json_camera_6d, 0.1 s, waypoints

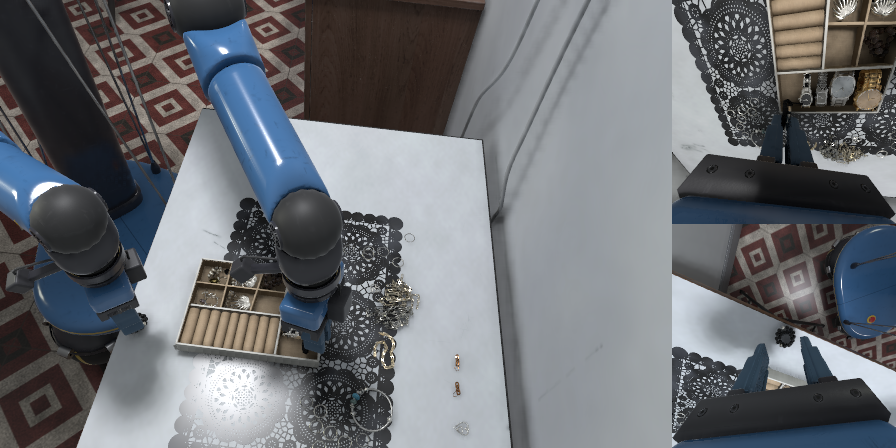R -302 123 738, -6 58 81, -49 -73 48, 46. L -26 157 709, 2 70 71, 36 -67 65, 11. Camera 745, 6 -58 -81
{"right": {"position": [-0.302, 0.123, 0.738], "rotation": [-0.869, 0.370, -0.328, -0.490, -0.728, 0.479], "gripper": 0.046}, "left": {"position": [-0.026, 0.157, 0.709], "rotation": [-0.934, -0.238, 0.267, 0.357, -0.670, 0.651], "gripper": 0.011}}

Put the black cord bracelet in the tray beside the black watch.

{"right": {"position": [-0.302, 0.123, 0.738], "rotation": [-0.870, 0.372, -0.325, -0.491, -0.724, 0.485], "gripper": 0.046}, "left": {"position": [-0.040, 0.167, 0.728], "rotation": [-0.935, -0.256, 0.244, 0.354, -0.688, 0.633], "gripper": 0.009}}
